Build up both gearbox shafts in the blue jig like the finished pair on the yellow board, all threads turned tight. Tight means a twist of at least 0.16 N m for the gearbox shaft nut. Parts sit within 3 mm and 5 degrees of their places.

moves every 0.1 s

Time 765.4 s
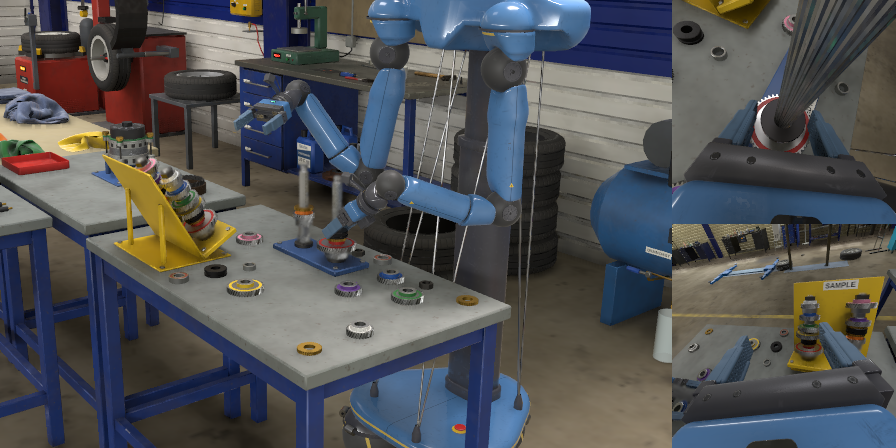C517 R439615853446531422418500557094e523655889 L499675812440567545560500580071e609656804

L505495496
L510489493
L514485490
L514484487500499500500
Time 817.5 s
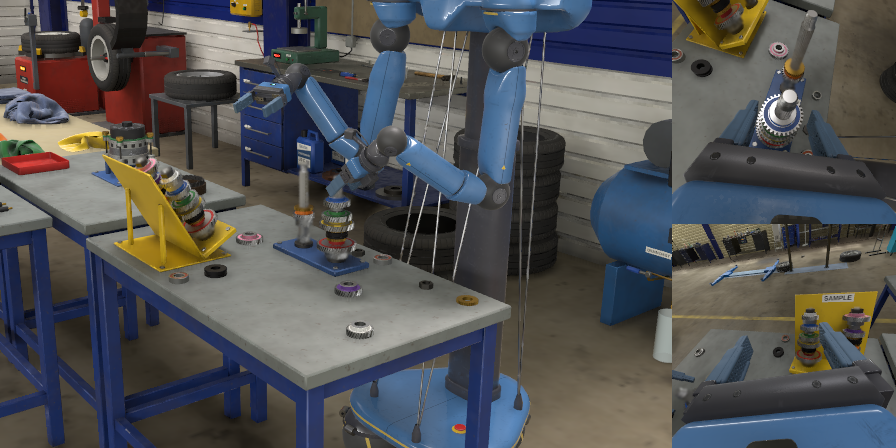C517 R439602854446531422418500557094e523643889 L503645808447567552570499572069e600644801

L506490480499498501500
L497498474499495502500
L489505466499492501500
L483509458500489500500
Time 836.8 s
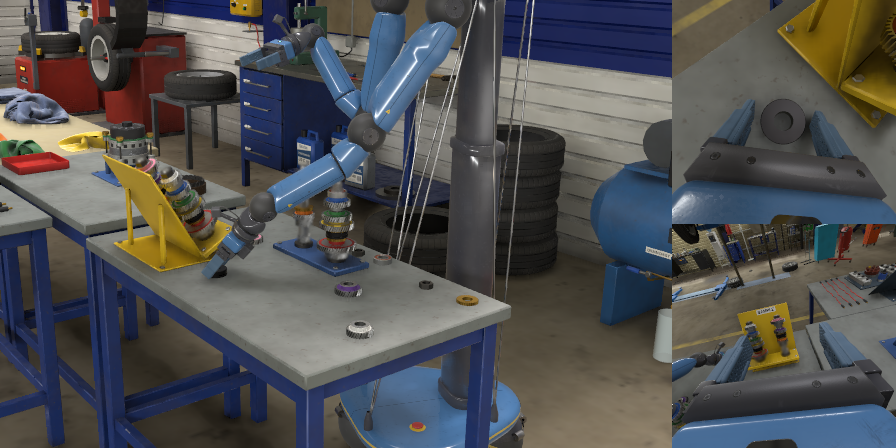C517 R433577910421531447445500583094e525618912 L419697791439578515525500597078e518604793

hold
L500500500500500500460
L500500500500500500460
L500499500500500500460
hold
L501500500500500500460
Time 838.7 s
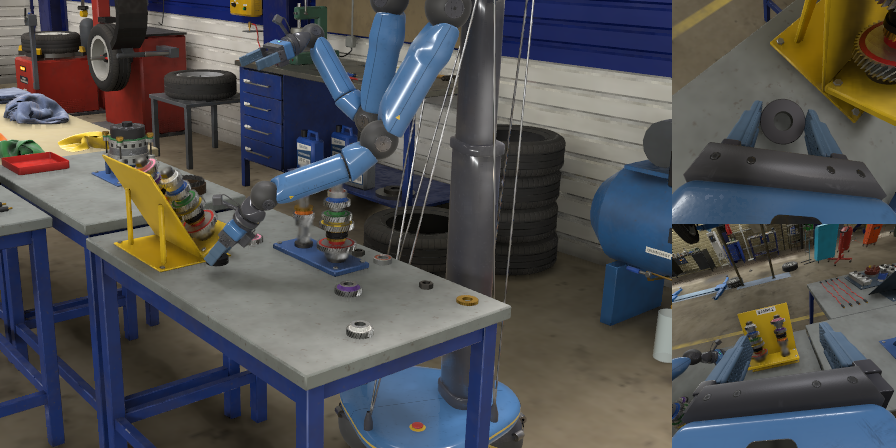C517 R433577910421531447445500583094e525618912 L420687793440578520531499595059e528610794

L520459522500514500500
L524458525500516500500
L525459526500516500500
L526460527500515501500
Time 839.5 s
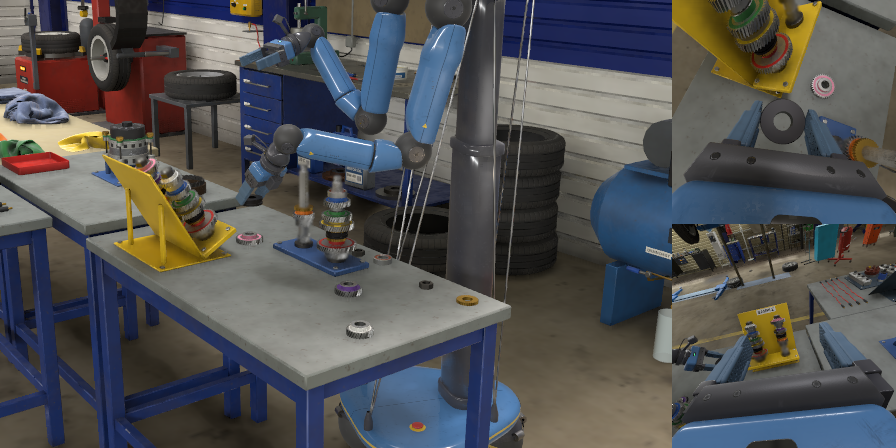C517 R433577910421531447445500583094e525618912 L443652815453578542567500574059e549617799

L531463528500515500500
L532464529501515500500
L534466528501516500500
L536469529501517500500
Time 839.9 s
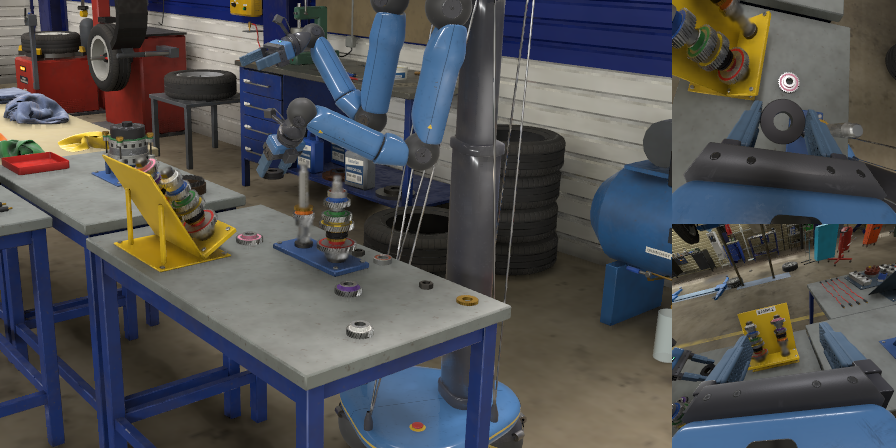C517 R433577910421531447445500583094e525618912 L457637827464578551582500557059e554618800

L536473529501517500500
L535482527501517500500
L531490523500516500500
L523497517500513500500
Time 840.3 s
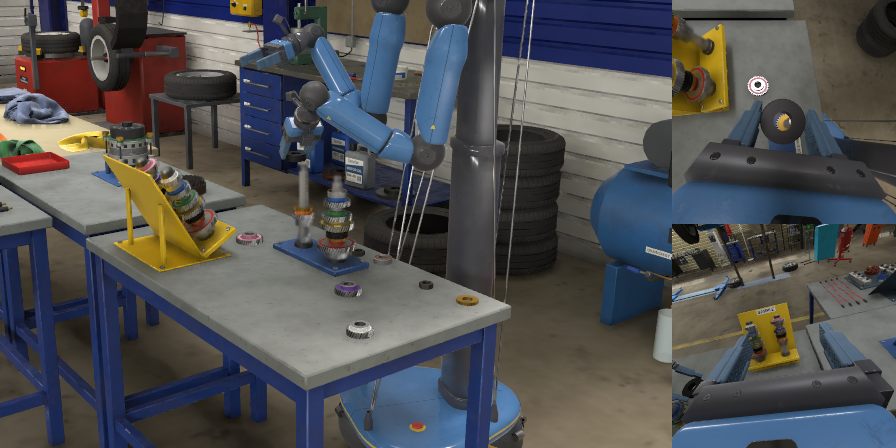C517 R433577910421531447445500583094e525618912 L472629839477578558593501536059e557618801

L516501512501510499500
L509503507
L503505502500502500500
hold
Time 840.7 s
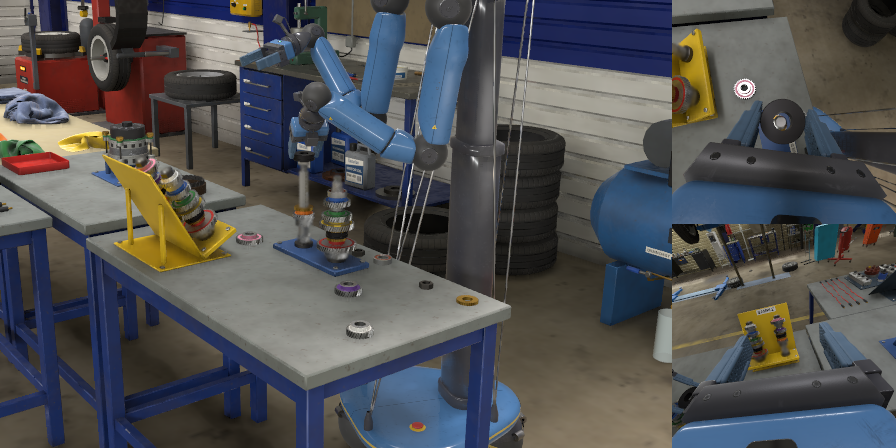C517 R433577910421531447445500583094e525618912 L476631842483578561596500527059e559618802

hold
hold
L500505500
L500510500
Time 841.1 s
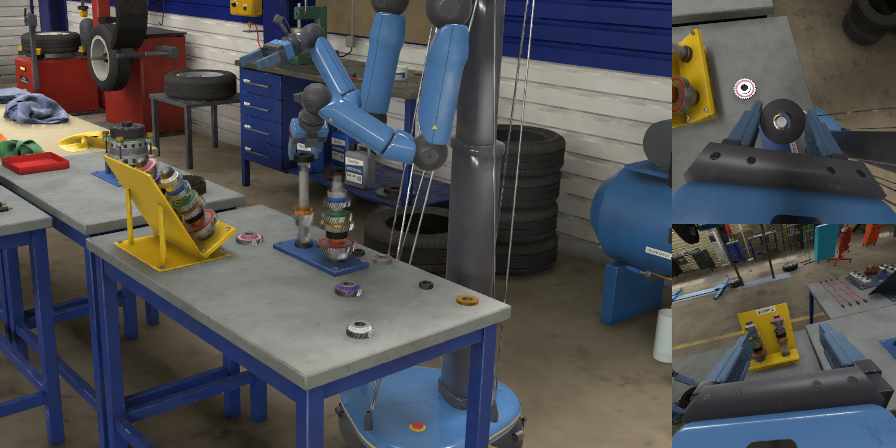C517 R433577910421531447445500583094e525618912 L476632842483578561596500527059e559618801

L500513500
L500513499
L501513500
L501513500
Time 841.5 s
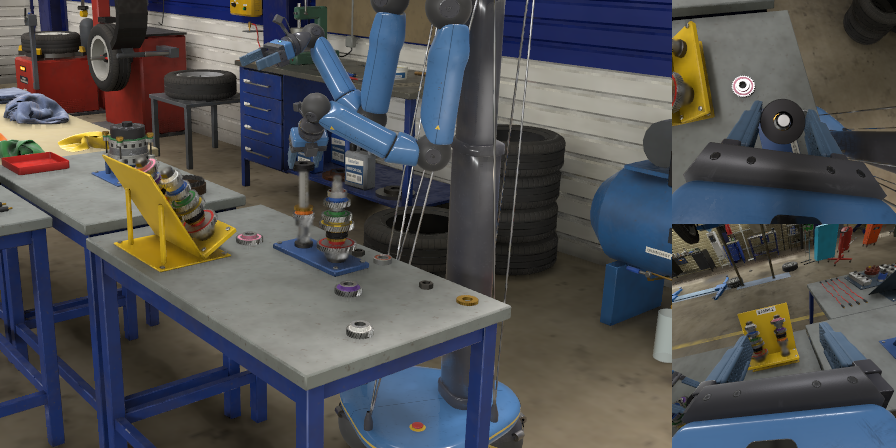C517 R433577910421531447445500583094e525618912 L476638842483578561596500527059e561619801

L500514500
L500516499
L500522499
L500529499
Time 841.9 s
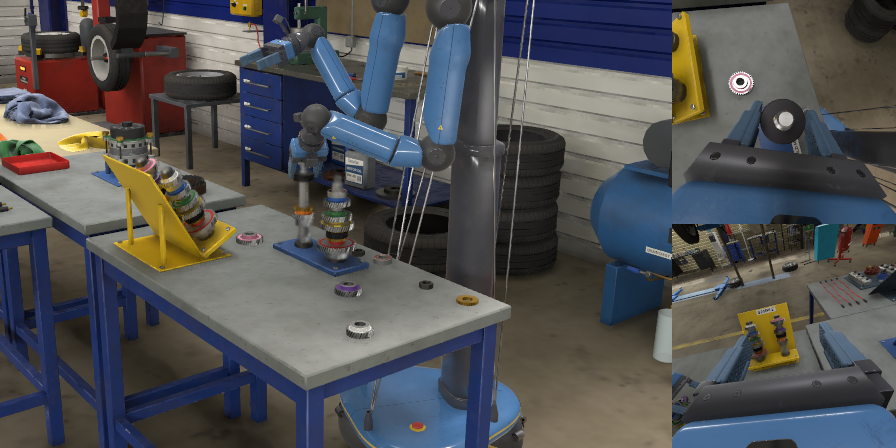C517 R433577910421531447445500583094e525618912 L476646842483578561596500527059e564619801

L500533500
L500533500
L500527499
L500520500
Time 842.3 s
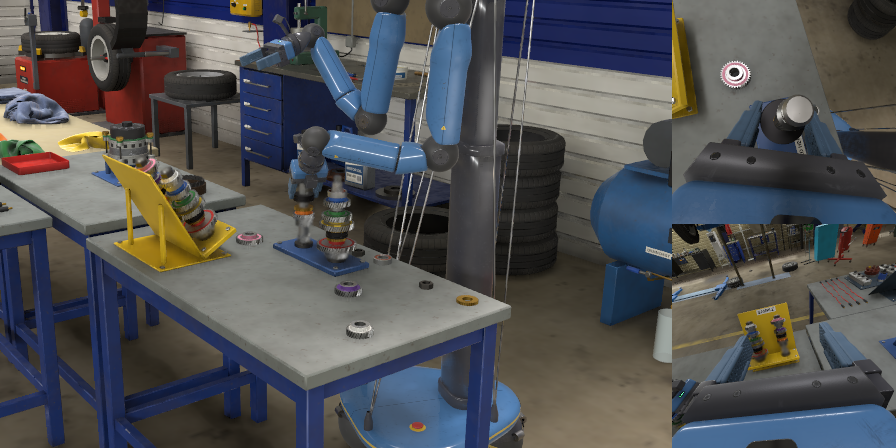C517 R433577910421531447445500583094e525618912 L476660842483578561596500527059e566619801

L500512500
L500507500500500500512
hold
hold
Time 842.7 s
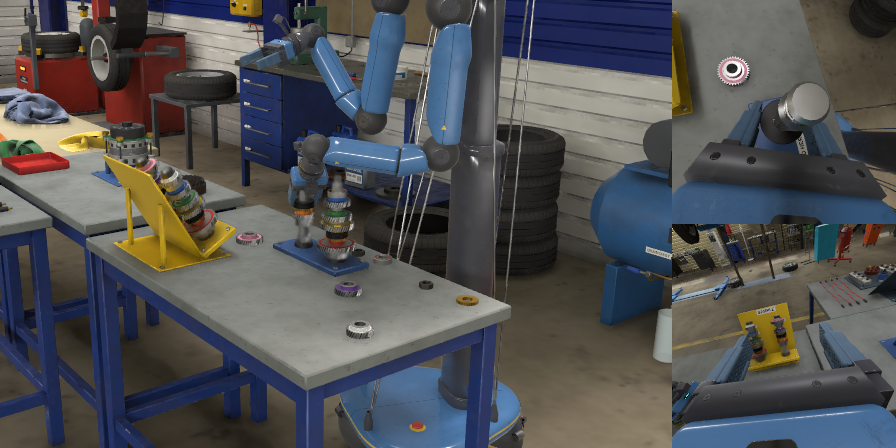C517 R433577910421531447445500583094e525618912 L476664842483578561596500527059e566619801

hold
hold
hold
hold
hold
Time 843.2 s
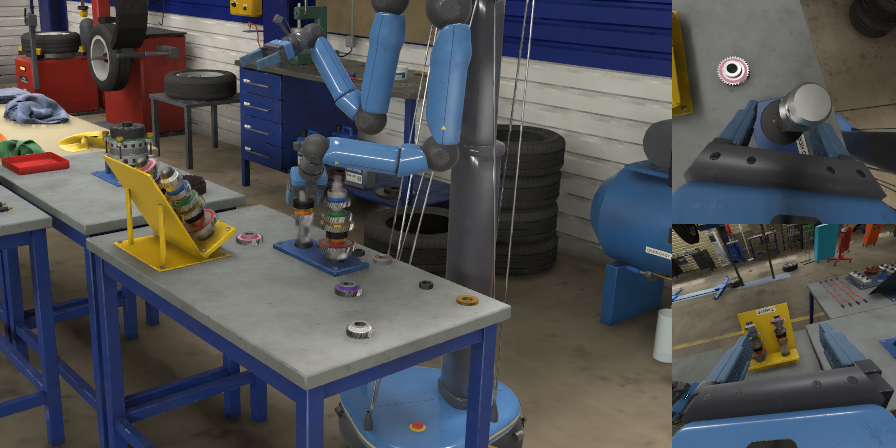C517 R433577910421531447445500583094e525618912 L476664842483578561596500527071e566619801

L502494495
L503487489
L504482485500499500500
L504482484500499499500
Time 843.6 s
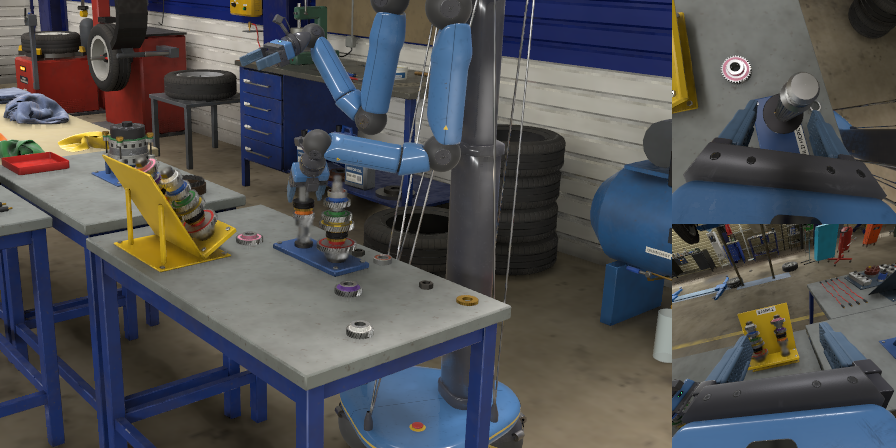C517 R433577910421531447445500583094e525618912 L477659838483578561596500528071e567619801

L501488484501497496500
L497495483502493492500
L495499479503490489500
L495501474503489488500
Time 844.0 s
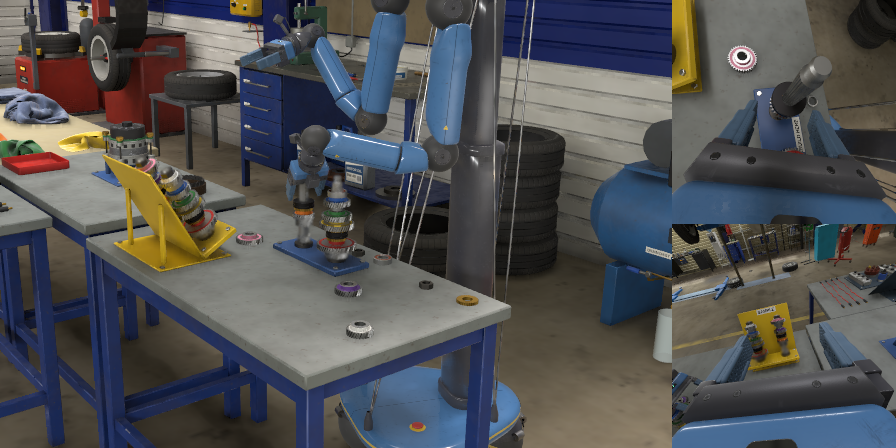C517 R433577910421531447445500583094e525618912 L477656830485578561592489536071e565619801

L495502470504487488500
L495503467504486488491
L497505465504486489500
L498506462504486490500
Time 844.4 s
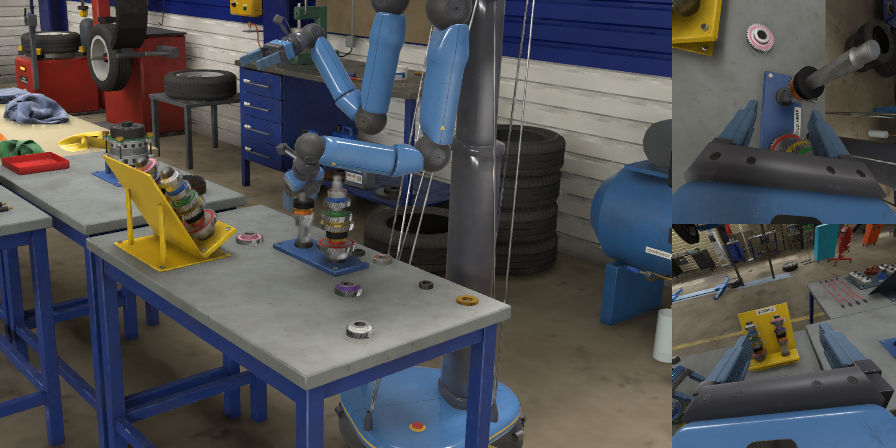C517 R433577910421531447445500583094e525618912 L475657816486576564580471553066e560618799

L501508458505485491500
L503509454505485492500
L506510451504486495500
L509511450504487498500
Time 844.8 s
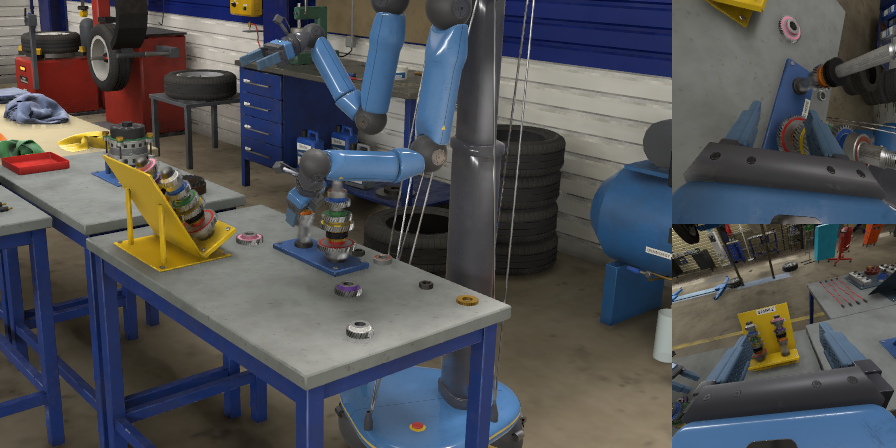C517 R433577910421531447445500583094e525618912 L476661796480573566562458566062e558618796

L512511450503488500500
L513511450502489501500
L514510450501489502500
L515510450500489504500
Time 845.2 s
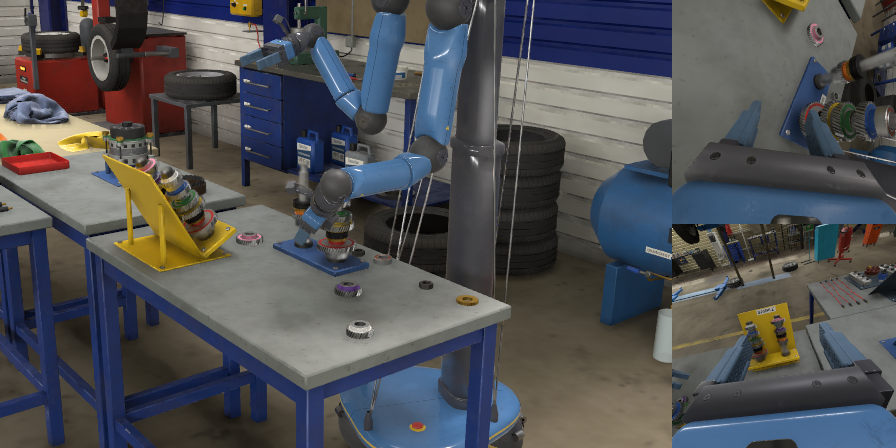C517 R433577910421531447445500583094e525618912 L482666774467569565550455574062e558618792

L516511450499489505500
L517511450498489506500
L517510449497489507500
L518510449495489507500
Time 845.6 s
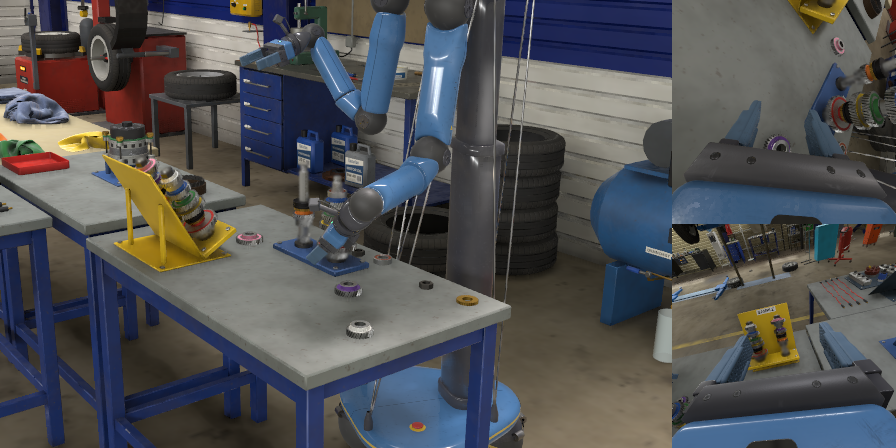C517 R433577910421531447445500583094e525618912 L490670752451566557541460582062e558617786

L519510449494490506500
L519511450493490506500
L519511449491489507500
L520512450490489506500
